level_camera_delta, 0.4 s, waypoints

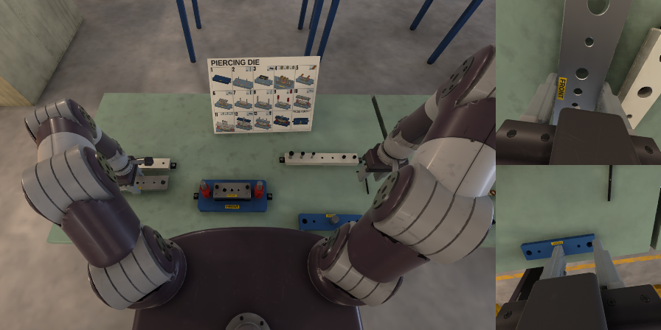R 372 670 329, 1 100 0, 100 -1 1, 39. L -411 836 381, 0 100 -1, -3 1 100, 56. Base. Head -1 61. Camera 1727, 0 88 48, 100 0 0

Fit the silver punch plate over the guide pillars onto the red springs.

R502500498500500500500 L553407494500500500490 B500500500 E500500
